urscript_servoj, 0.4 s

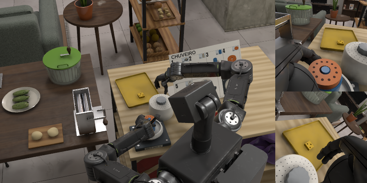R joints 114 75 -122 106 63 -54 54, 535 -399 165, 0 0 -100, 98 -21 0, 46, tips 13 10 104, 20 69 105, 6 68 105, -9 33 55, -18 33 50. L joints 74 4 -99 96 21 -52 129, 468 -220 110, -2 -69 -72, -100 5 -1, 49, tips 14 -9 104, 20 -70 105, 5 -71 105, -9 -36 47, -18 -35 42. Torso joints 710. Base. Camera -342 722 1412, 51 -55 -66, -75 -66 -3
servoj([1.9839, 1.3158, -2.1360, 1.8540, 1.1034, -0.9352, 0.9354]) # right
rq_move(108) # right
set_thumb([0.013, 0.010, 0.104]) # right
set_index([0.020, 0.069, 0.105]) # right
set_middle([0.006, 0.068, 0.105]) # right
set_ring([-0.009, 0.033, 0.055]) # right
set_little([-0.018, 0.033, 0.050]) # right
servoj([1.2908, 0.0754, -1.7295, 1.6727, 0.3634, -0.9119, 2.2466]) # left
rq_move(99) # left
set_thumb([0.014, -0.009, 0.104]) # left
set_index([0.020, -0.070, 0.105]) # left
set_middle([0.005, -0.071, 0.105]) # left
set_ring([-0.009, -0.036, 0.047]) # left
set_little([-0.018, -0.035, 0.042]) # left
set_torso([0.710])
set_base([0.000, 0.000, 0.0000])

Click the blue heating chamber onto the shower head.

rq_move(57) # right
set_thumb([0.013, 0.002, 0.104]) # right
set_index([0.020, 0.077, 0.105]) # right
set_middle([0.006, 0.077, 0.105]) # right
set_ring([-0.009, 0.033, 0.054]) # right
servoj([1.2922, 0.0721, -1.7248, 1.6754, 0.3663, -0.9288, 2.2517]) # left
rq_move(85) # left
set_thumb([0.014, -0.006, 0.104]) # left
set_index([0.020, -0.073, 0.105]) # left
set_middle([0.005, -0.074, 0.106]) # left
set_little([-0.018, -0.034, 0.043]) # left
set_base([0.000, 0.000, 0.0001])
